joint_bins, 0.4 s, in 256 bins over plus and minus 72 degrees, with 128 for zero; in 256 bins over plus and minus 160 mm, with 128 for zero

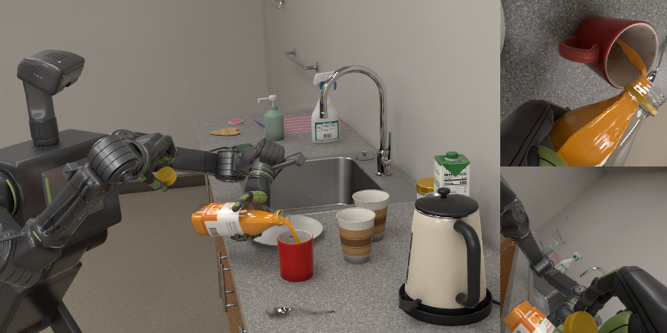R joints 83 20 -32 66 127 -98 -60, 471 -54 298, -9 62 -78, -46 67 58, 34, tips 14 23 124, 23 70 125, 6 73 125, -10 43 56, -22 41 51. L joints 51 59 -37 104 110 -72 122, 479 164 124, 8 -100 -2, -21 -4 98, 49, tips 13 -15 124, 22 -81 125, 4 -77 130, -12 -83 121, -27 -86 110. Torso joints 374. Camera 1398 -938 696, -60 75 -29, 79 61 -7

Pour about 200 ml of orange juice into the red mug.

128 128 128 128 128 128 128 48 128 128 128 128 128 128 128 128 128 128 128 128 128 128 128 129 128 128 128 129 127 129 91 128 128 128 128 128 128 128 128 128 128 128 128 128 128 128 128
